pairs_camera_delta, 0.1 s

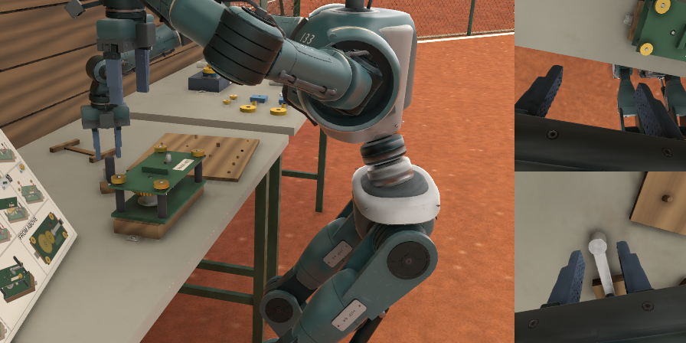R -368 -45 1503, -1 93 36, 95 -10 30, 37. L -214 -136 1022, -2 93 35, 30 -33 89, 80. Base. Camera 559, 2 -94 -35

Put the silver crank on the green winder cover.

R: position x=+0 y=+0 z=+0 | L: position x=+0 y=+0 z=+0 rotation rx=+0.1 ry=-0.4 rz=-0.2 | base forward=+0 left=+0 turn_left=+0.0
